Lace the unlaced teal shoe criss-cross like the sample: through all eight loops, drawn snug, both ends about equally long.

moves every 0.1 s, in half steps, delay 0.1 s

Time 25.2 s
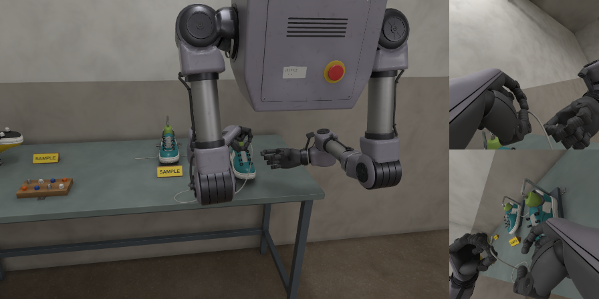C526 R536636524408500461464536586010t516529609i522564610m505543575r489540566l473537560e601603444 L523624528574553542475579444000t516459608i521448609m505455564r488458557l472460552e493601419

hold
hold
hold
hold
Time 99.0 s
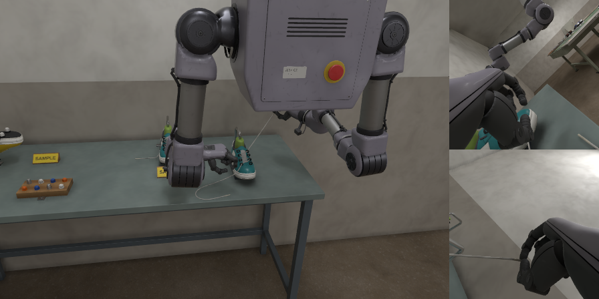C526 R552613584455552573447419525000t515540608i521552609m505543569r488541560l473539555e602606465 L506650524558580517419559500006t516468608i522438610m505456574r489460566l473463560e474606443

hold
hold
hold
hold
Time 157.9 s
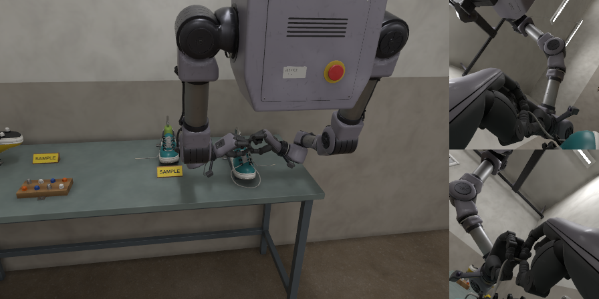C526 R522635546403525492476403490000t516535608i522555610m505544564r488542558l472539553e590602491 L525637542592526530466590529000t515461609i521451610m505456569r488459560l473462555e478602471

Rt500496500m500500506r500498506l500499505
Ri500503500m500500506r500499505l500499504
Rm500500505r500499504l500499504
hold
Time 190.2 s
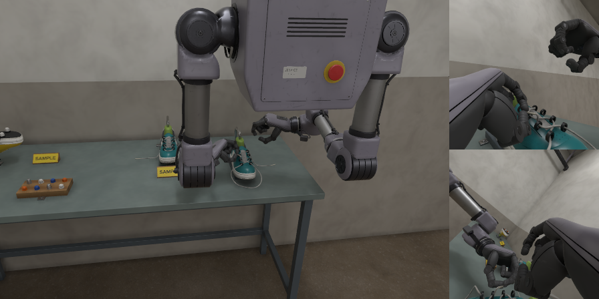C526 R529624541428568512432427503006t516531609i522561610m505544575r489541566l473538560e594606458 L514645550580546538489574433000t515461608i521450609m505455564r488458557l472461552e479606446

R496520505519496523500 L509482504532522500500m500500501r500500501l500500501
R496520505519496523500 L509482504532522500500
R494518504519496523500 L509482504532520500500m500501502r500501502
R494520504519496523500 L507482503532520500500
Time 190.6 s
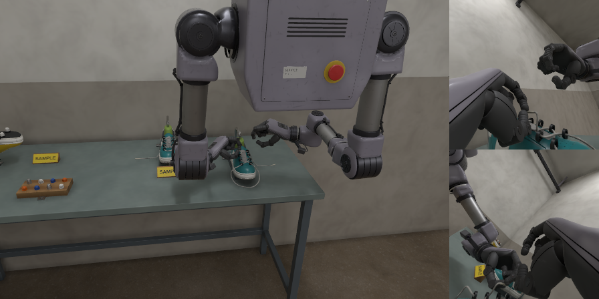C526 R528628542417553518445417490006t516531609i522561610m505544575r489540566l473538560e597606462 L516641550586538535480587455000t515461608i521450609m505456565r488458558l472461553e476605456

R496520505519496523500 L509482504532522500500
R495520507519496523500 L509480504532522500500
R493520506519496523500 L509480504532522500500
R493520506517496522500 L509482504530522499500
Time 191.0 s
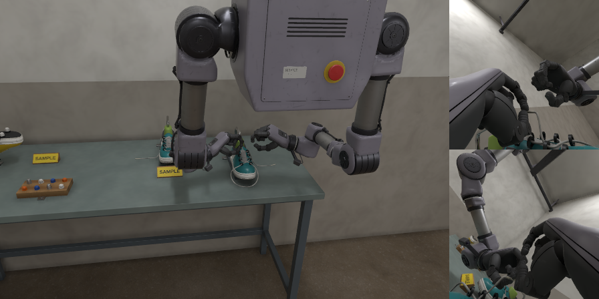C526 R526631543409535522460412476006t516531609i522561610m505544575r489540566l473538560e597606469 L518636551591529530475595481000t515461608i521450609m505456566r488458559l472461553e474603468

R493520506517496522500 L509482504530522499500
R493516506516496519500 L509484504528518500500
L506490502
R498502499503498503500
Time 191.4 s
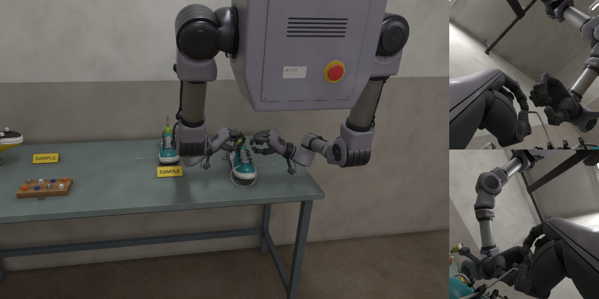C526 R525634545405521523472410466006t516531609i522561610m505544575r489540566l473538560e595605478 L520633551594524524475597501000t515461608i521450609m505456566r488458559l472461553e474600478

hold
L500500500500500500500
hold
hold
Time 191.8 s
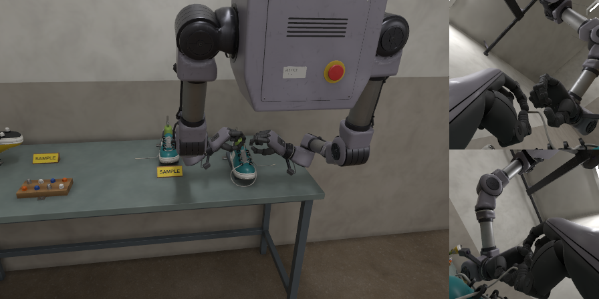C526 R525634544405520523473410466006t516531609i522561610m505544575r489540566l473538560e595605478 L520633551594524524474597501000t515461608i521450609m505456566r488458559l472461553e474600478

hold
R493504502498508493500
R486506503499514487500
R480506501500516485500
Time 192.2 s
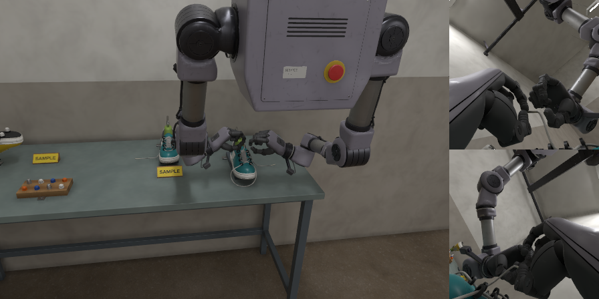C526 R523635545407525527467411468006t516531609i522561610m505544575r489540566l473538560e594605475 L520633551594524524474597501000t515461608i521450609m505456566r488458559l472461553e474600478

R480506501499516487500
R481506503499512491500
R483506506
R487504506500500500500
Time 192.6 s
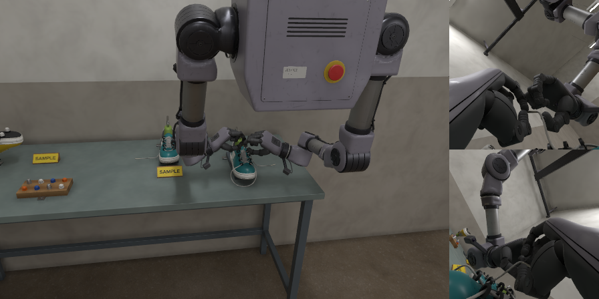C526 R520636546411531534458414471006t516531609i522561610m505544575r489540566l473538560e591606470 L520633551594525524474597501000t515461608i521450609m505456566r488458559l472461553e474600478

R491502505
L500500500
hold
R500500500
hold
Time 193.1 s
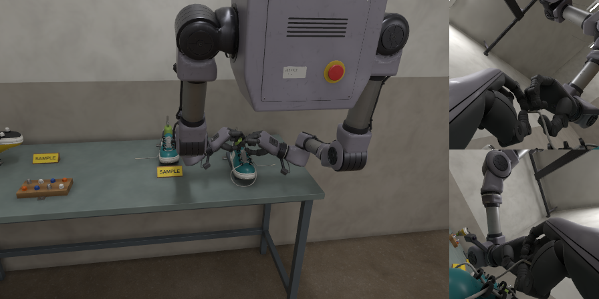C526 R518637546411531534459414471006t516531609i522561610m505544575r489540566l473538560e590606471 L520633551594524524474597501000t515461608i521450609m505456566r488458559l472461553e474600478

Rt500502500i500498500
Rt500505500i500495500
Rt500505500
Rt500504500i500495500
Rt500503500i500495500
Rt500503500i500495500
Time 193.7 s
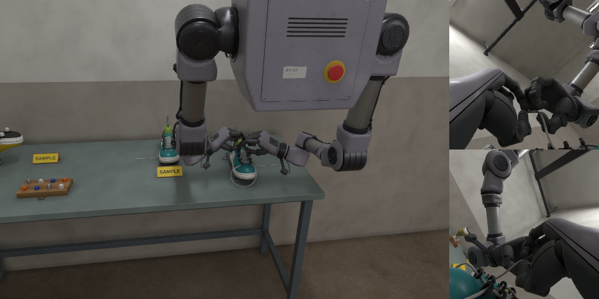C526 R518637546411531534459414471000t516537609i522555610m505544575r489540566l473538560e590606471 L520633551594524524474597501000t515461608i521450609m505456566r488458559l472461553e474600478

Rt500503500i500495500
Rt500504500i500495499
Rt500504499i500495498
Rt500505499i500495498
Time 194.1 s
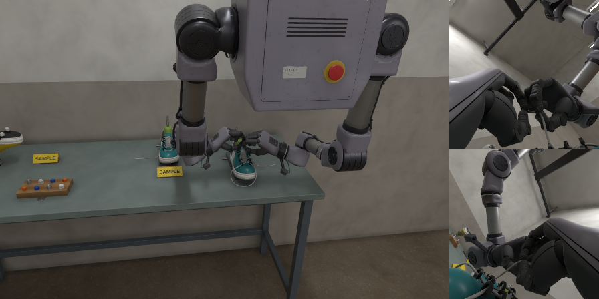C526 R518637546411531534459414471000t516539609i521551611m505544575r489540566l473538560e590606471 L520633551594524524474597501000t515461608i521450609m505456566r488458559l472461553e474600478

Rt500501499i500498499
Rt500504498i499495497m500500498r500500499l500500499
Rt501505497i500494496m500500497r500500497l500500497
Rm500500497
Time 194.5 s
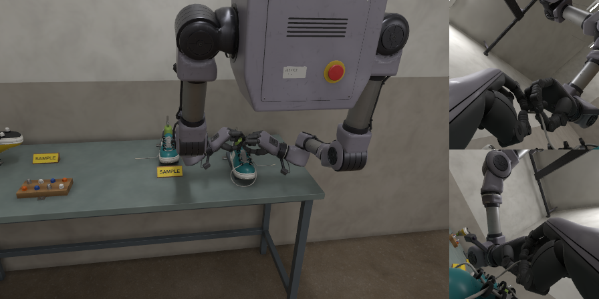C526 R518637546411531534459414471000t516539609i521551611m505544573r489540565l473538559e590606471 L520633551594524524474597501000t515461608i521450609m505456566r488458559l472461553e474600478

Rm500500497r500500497
Rm500500497r500500497l500500498
Rm500500497l500500498
Rm500500497r500500497l500500498
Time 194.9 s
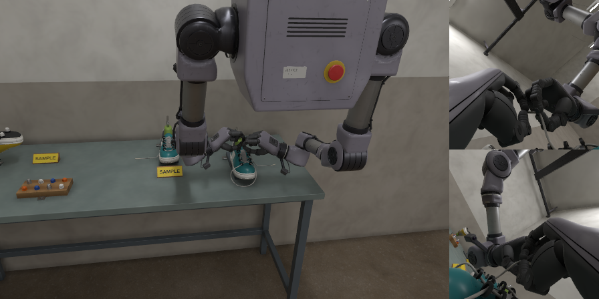C526 R518637546411531534459414471000t516539609i521551611m505544569r489540561l473538556e590606471 L520633551594524524474597501000t515461608i521450609m505456566r488458559l472461553e474600478

Rm500500497r500500497l500500498
Rm500500497l500501498
Rm500500497r500501498
Rm500501498l500501499
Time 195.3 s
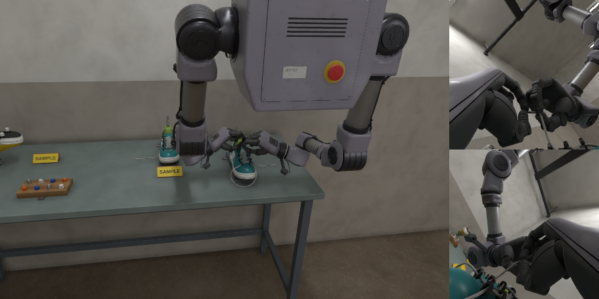C526 R518637546411531534459414471000t516539609i521551611m505544566r488541558l473539553e590606471 L520633551594524524474597501000t515461608i521450609m505456566r488458559l472461553e474600478

Rl500501499
Rr500501499
hold
Lt501498500i500502499
Lt500499500i500501500
Lt500501500i500499500
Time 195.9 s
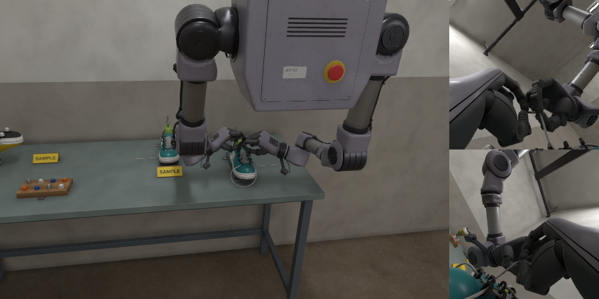C526 R518637546411531534459414471000t516539609i521551611m505545565r488542557l472539552e590606471 L520633551594524524474597501000t515461608i521450610m505456566r488458559l472461553e474600478

hold
Lt500502500i500498500
Lt500502500i500498500
Lt500505500i500495500m500500501r500500501l500500501
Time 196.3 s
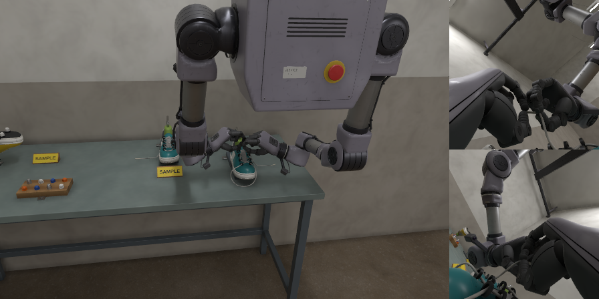C526 R518637546411531534459414471000t516539609i521551611m505545565r488542557l472539552e590606471 L520633551594524524474597501000t515463608i521448610m505456566r488458559l472461553e474600478

Rt500504498i500496497m500500501r500500501 Lt501507500i501491500m500500505r500501504l500501504
Rm500499502r500499502l500500501 Lm500500506r500501505l500501504
Rr500499503l500499502 Lt500502500m500500506r500501505l500501504
Rm500499502 Lm500500504l500501503
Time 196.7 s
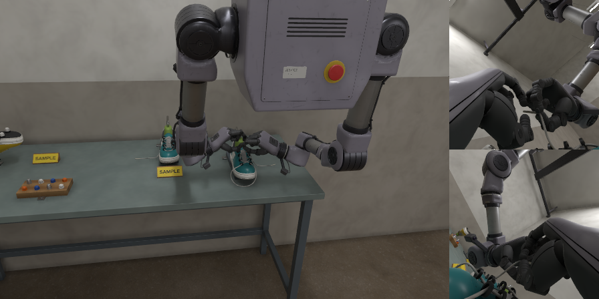C526 R518637546411531534459414471000t516539609i521551610m505544566r488541559l472539553e590606471 L520633551594524524474597501006t516469608i522439609m505456571r489460564l473462557e474600478

Lr500500502
Lt500500501l500500502
L496500499m500500501l500500501
L489496496499500502500
Rm500500501 L475490488495498507500
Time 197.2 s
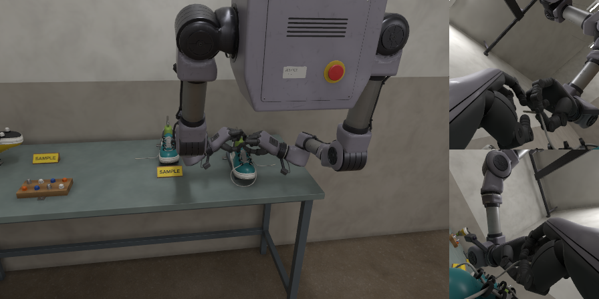C526 R518637546411531534459414471000t516539609i521551610m505543567r488541560l473539554e590606471 L520633551594525524474597501006t515469609i522439610m505457574r489460566l473462559e473600477

R501502498495500496500 L467484481489494513500
R504504495484500487500 L473482475485490518500
R509506495473500481500 L489482474483488521500
R510508495470500478500 L498482471480488522500
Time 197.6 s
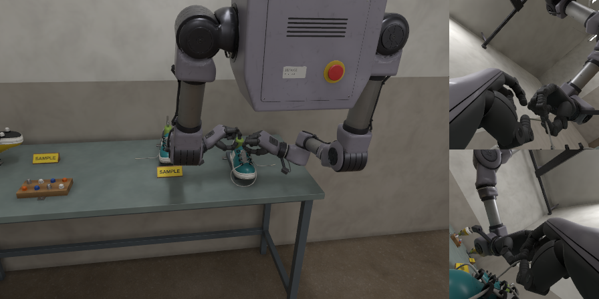C526 R519637546413539531454414477000t516539609i521551610m505543568r488541560l473539554e591606468 L514630547589537526464593492006t515469609i522439610m505457574r489460566l473462559e471604461

R510508497470502478500 L502484467483488521500
R510508495470502478500 L510492459488492515500
R510508495470500478500 L516500459493494506500
R510508497470500478500 L513502477499498502500
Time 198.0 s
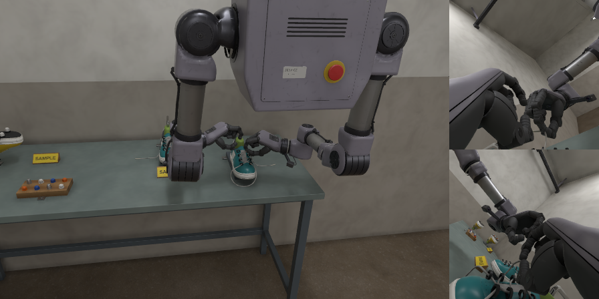C526 R522640544421558520440420496000t516539609i521551610m505543568r488541560l473539554e589606464 L515628539582551527453586479006t515469609i522439610m505457574r489460566l473462559e474606446

R507508498470500478500
R507510498469502475500 L499498502500500500500
R509512499471500476500
R509512499470500478500
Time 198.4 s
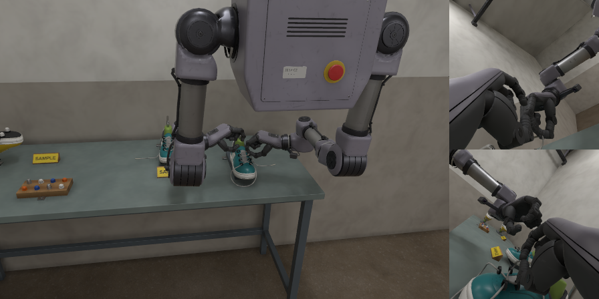C526 R524643544433574506427433513000t516539609i521551610m505543568r488541560l473539554e585606463 L516628538581551527453586478006t515469609i522439610m505457574r489460566l473462559e474606445

R508514501470500478500
R506518500470500478500
R506516502474500479500
R504510501
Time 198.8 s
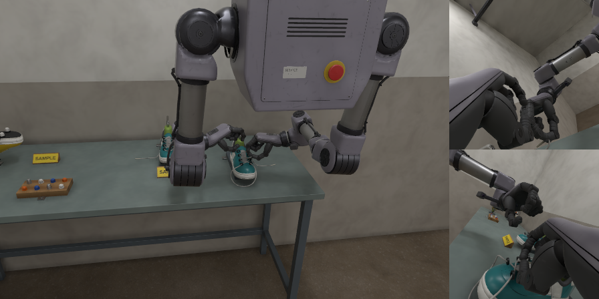C526 R526647543446583488418450526000t516539609i521551610m505543568r488541560l473539554e581605467 L516628537581551527453586478006t515469609i522439610m505457574r489460566l473462559e474606445

R500502500497500497500
R501500498
hold
R499500502 L499498502499500502500
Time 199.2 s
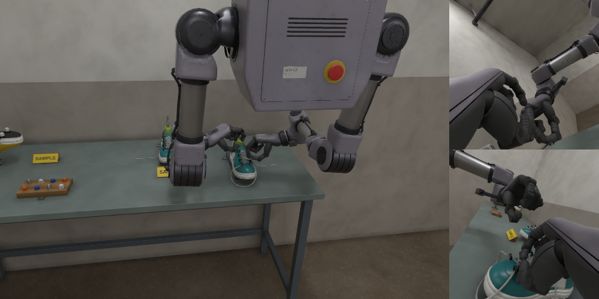C526 R527647543448584485416453528000t516539609i521551610m505543568r488541560l473539554e581605467 L516628537581551527453586478006t515469609i522439610m505457574r489460566l473462559e474606445

R499502508504502501500 L499494504498500506500
R497502512506502500500 L498490506497498512500
R498502510 L498488506497496514500
R499502508504498500500 L498486506495496513500
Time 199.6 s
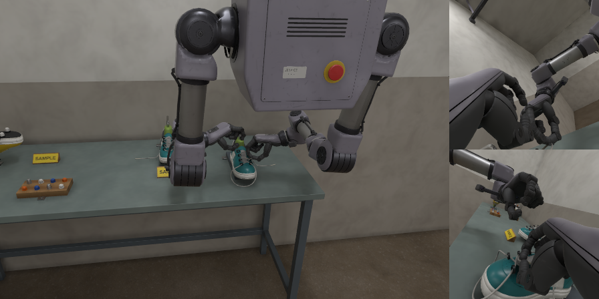C526 R526647545448585488416453528000t516539609i521551610m505543568r488541560l473539554e581605468 L515627538578556527449582476006t515469609i522439610m505457574r489460566l473462559e475606444

R499504508511494500500 L497486507496496511500
R501504509514490501500 L498484510497496512500
R499504508514488503500 L497486507497498514500
R499502508510492502500 L498486506495498513500
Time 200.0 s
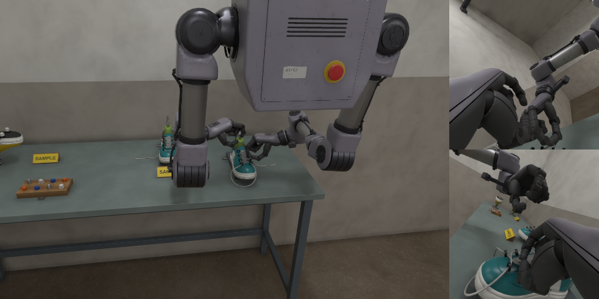C526 R526648546448585492416450520000t516539609i521551610m505543568r488541560l473539554e581605471 L515624540572564528442577473006t515469609i522439610m505457574r489460566l473462559e478606444

R499502508504496501500 L497486507495496513500
R497502507504498501500 L497486507497496512500
R495500507509502504500 L499486508497496512500
R493500506516508508500 L499486508495498513500
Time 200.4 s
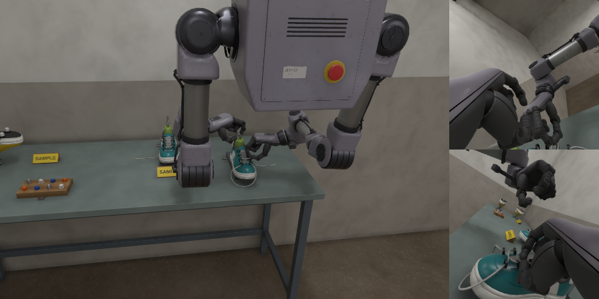C526 R526649548447585494416448515000t516539609i521551610m505543568r488541560l473539554e581605472 L514622541565571527436570469006t515469609i522439610m505457574r489460566l473462559e481606445

R495502502524514510500 L498488506495498513500
R497502503525516508500 L498488506496498509500
R497500501 L499494502498498506500
R499500502504504501500
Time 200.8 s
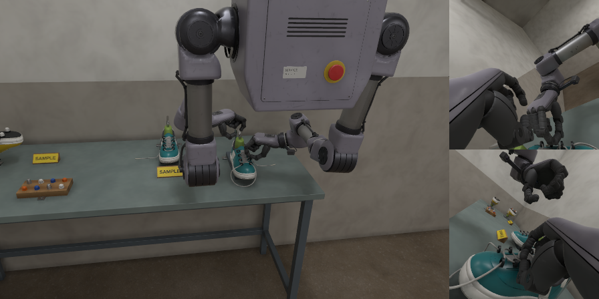C526 R524649550443581512420441514000t516539609i521551610m505543568r488541560l473539554e582605466 L513619542559577526431564466006t515469609i522439610m505457574r489460566l473462559e484606446

R499500502
hold
hold
hold
